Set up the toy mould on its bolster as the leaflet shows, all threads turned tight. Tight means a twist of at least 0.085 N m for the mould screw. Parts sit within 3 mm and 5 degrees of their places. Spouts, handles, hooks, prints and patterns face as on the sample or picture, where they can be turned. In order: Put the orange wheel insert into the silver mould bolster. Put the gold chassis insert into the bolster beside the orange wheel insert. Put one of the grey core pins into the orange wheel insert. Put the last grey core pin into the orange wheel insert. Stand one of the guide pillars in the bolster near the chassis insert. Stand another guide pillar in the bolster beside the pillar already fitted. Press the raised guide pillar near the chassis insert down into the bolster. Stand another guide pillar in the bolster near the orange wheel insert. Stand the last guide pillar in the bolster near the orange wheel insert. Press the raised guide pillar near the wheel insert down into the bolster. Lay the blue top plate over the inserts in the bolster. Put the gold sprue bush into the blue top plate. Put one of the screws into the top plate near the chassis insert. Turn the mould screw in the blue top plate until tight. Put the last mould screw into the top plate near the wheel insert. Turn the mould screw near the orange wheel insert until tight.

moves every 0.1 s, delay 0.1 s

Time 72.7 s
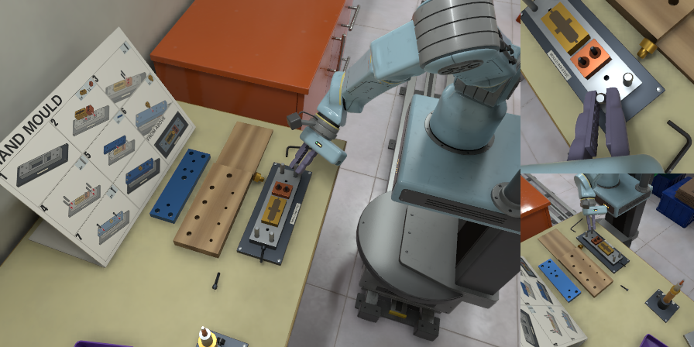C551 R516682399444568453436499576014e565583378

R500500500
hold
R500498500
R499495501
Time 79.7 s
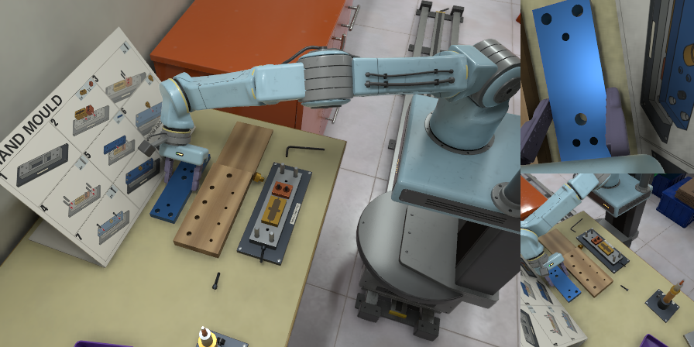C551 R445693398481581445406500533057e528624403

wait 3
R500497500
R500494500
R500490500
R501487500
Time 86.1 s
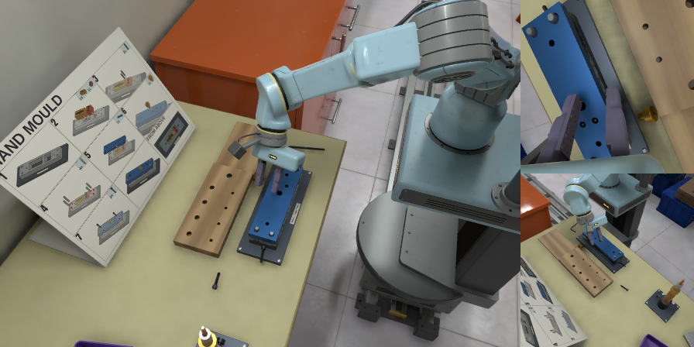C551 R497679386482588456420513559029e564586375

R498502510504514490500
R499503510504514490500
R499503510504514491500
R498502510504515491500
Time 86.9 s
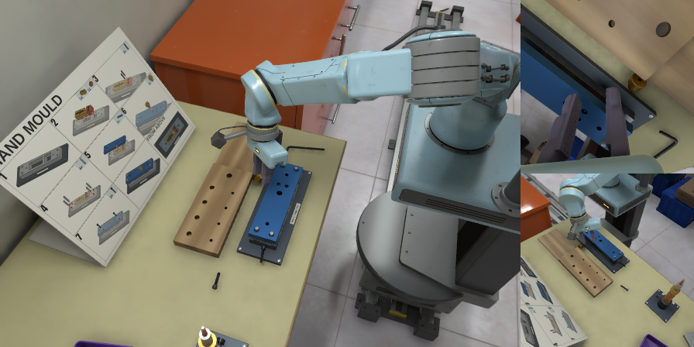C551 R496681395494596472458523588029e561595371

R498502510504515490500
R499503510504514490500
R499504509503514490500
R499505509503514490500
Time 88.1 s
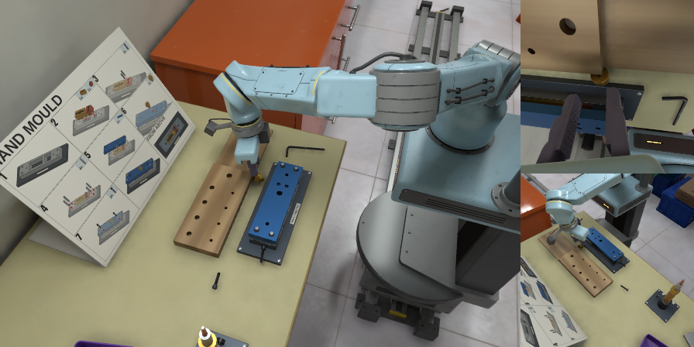C551 R495684404515597482512516598029e552606372

R500506500500500501500
R500511500
R500515499e498514494
R500515499e498513495
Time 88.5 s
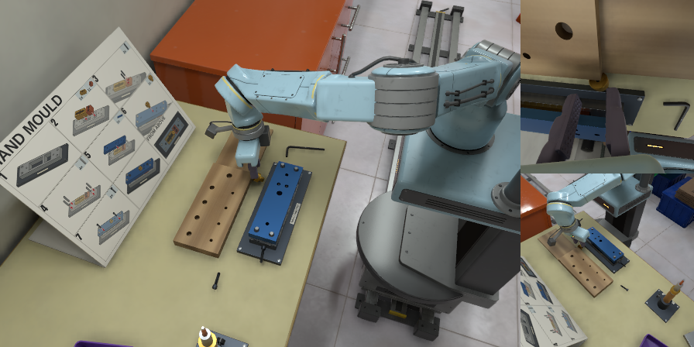C551 R495688404514597482511516598029e551609371

R500511498
R500507499
hold
hold
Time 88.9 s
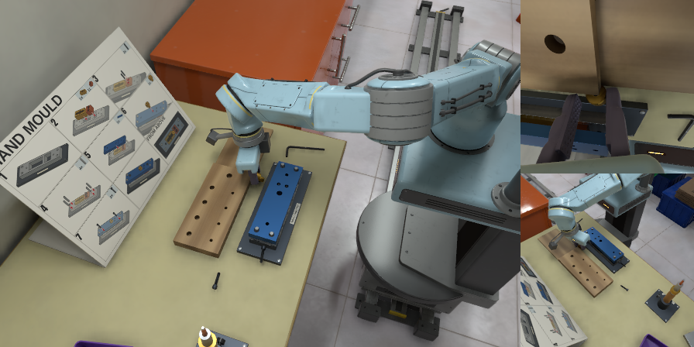C551 R495692404514597482511516598029e551611370

R500500500500500500471
hold
hold
hold
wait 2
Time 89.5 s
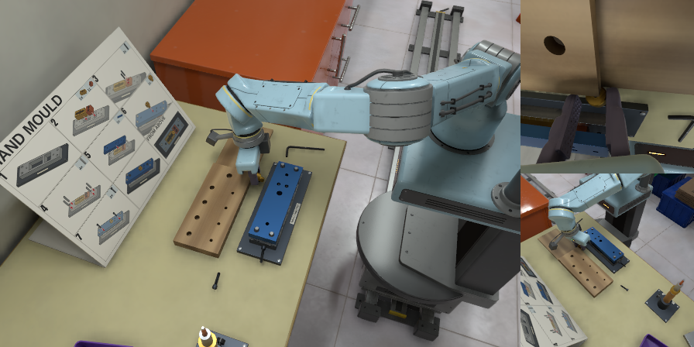C551 R495692404514597482511516598022e551611370

hold
hold
hold
hold
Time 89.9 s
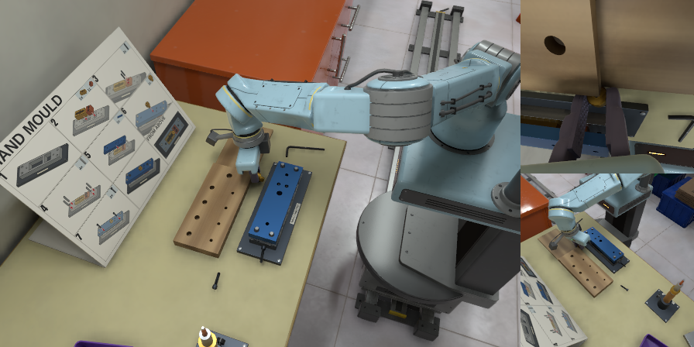C551 R495692404514597482511516598020e551611370

Re500496502
Re500488507
Re499482512
Re499480514
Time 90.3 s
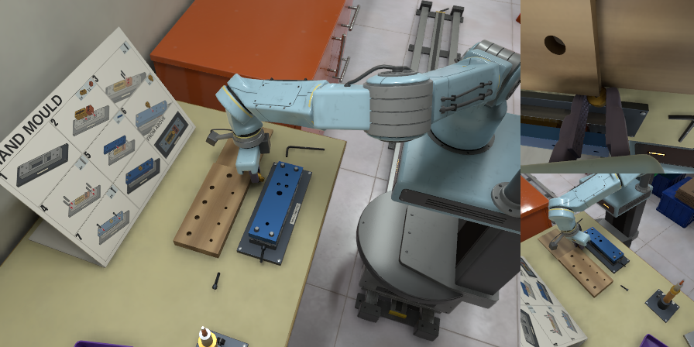C551 R495692403514597482511516598020e550607373

Re499482514
R500498500e499484513
R500494500e501489507
R500490500e503491503
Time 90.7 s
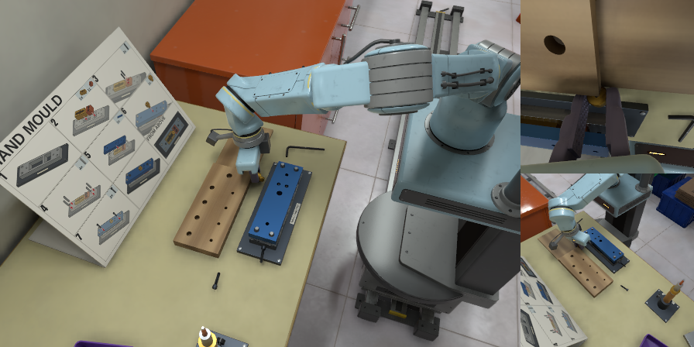C551 R495691404514597482511516598020e550601378

R500486499
R501486499501500502500
R502489497501500505500
R503490494501499509500
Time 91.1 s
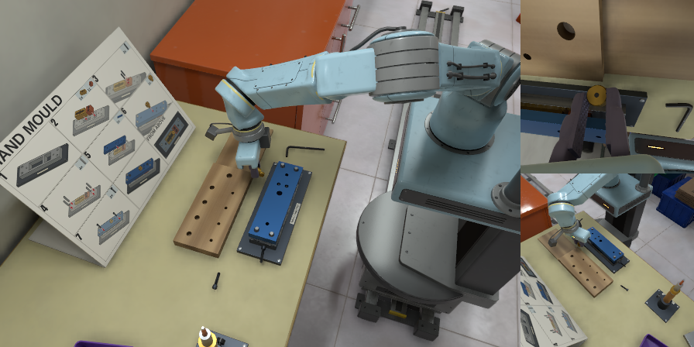C551 R495686403512598483511516598020e553596377

R505489492502498513500
R507487491502498517500
R507487491502499518500
R506489491502499517500
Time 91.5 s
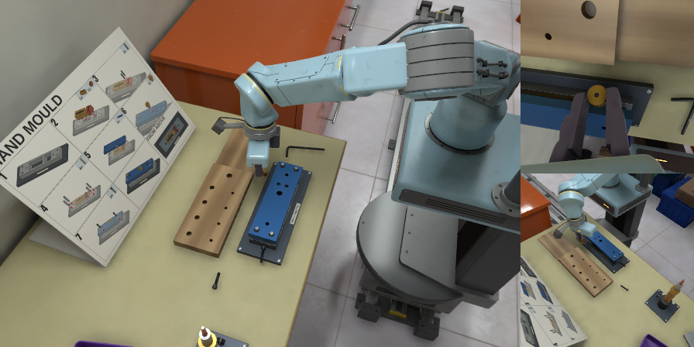C551 R498681400492599485506515599020e565589371

R506491490503498517500
R506493490503498517500
R507493490502498517500
R506493490502499517500e528496485
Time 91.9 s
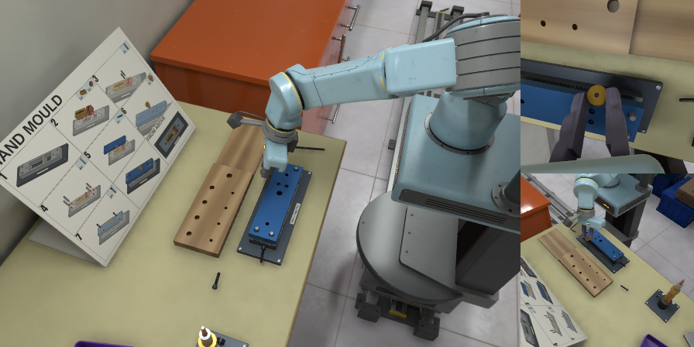C551 R500677395467594488500512599020e577585366

R507493490502499518500e528502482
R507493490502498518500e528508479
R507493491502498517500
R506495490502499517500
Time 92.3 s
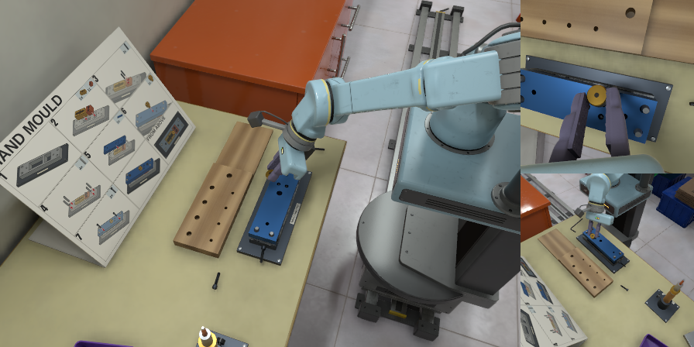C551 R503674391445583490495509599020e589587357

R506497489502499518500
R506499490502499517500
R506501491502499517500
R505503492502499514500
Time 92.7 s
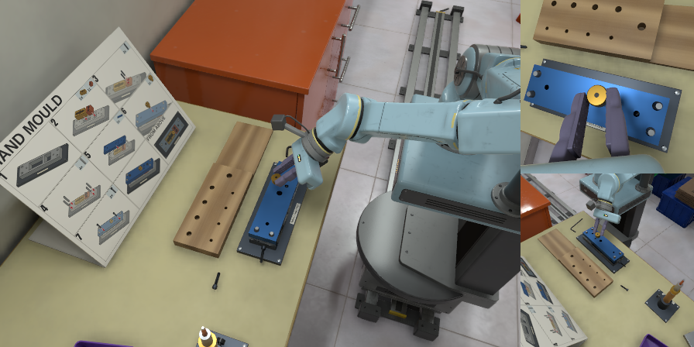C551 R506673387426567491491504600020e601604343

R504505495502499510500
R502505498
R500505499
R500504499
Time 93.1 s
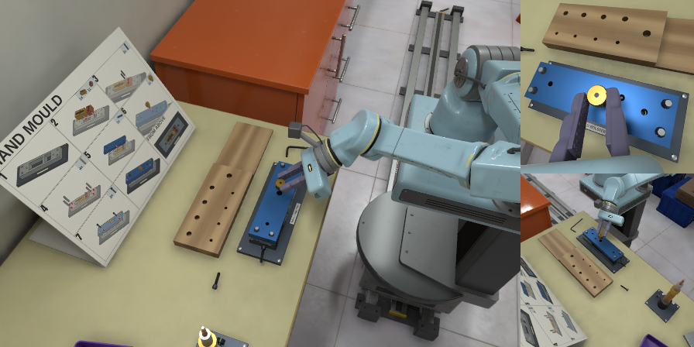C551 R508675385418557492490500600020e605614339

R500503500
hold
hold
hold
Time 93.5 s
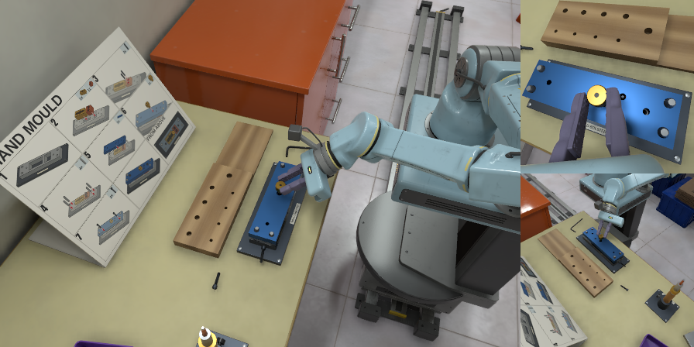C551 R508676385419558492490500600020e605615338

R500501500499500501500
R499502500
R498504500
R499505499
